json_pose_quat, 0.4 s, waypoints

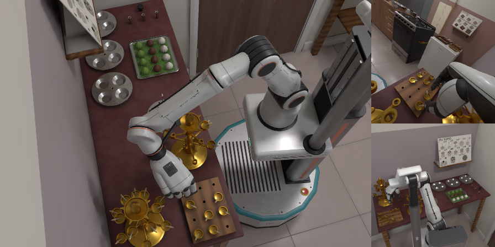R 471 313 144, -15 -2 -99, -52 85 6, 21, tips 21 37 177, 22 97 178, 9 61 105, -14 58 94, -31 56 85. Base. Camera 497 717 1358, -3 -47 -88, -100 7 0
{"arm": {"position": [0.471, 0.313, 0.144], "rotation": [0.076, 0.271, -0.960, -0.012], "gripper": 0.021, "thumb": [0.021, 0.037, 0.177], "index": [0.022, 0.097, 0.178], "middle": [0.009, 0.061, 0.105], "ring": [-0.014, 0.058, 0.094], "little": [-0.031, 0.056, 0.085]}, "base": [0.000, 0.000, 0.000]}

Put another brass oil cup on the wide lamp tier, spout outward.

{"arm": {"position": [0.393, 0.400, 0.073], "rotation": [0.048, 0.425, -0.904, 0.003], "index": [0.022, 0.096, 0.178], "middle": [0.009, 0.062, 0.105], "little": [-0.030, 0.056, 0.085]}}
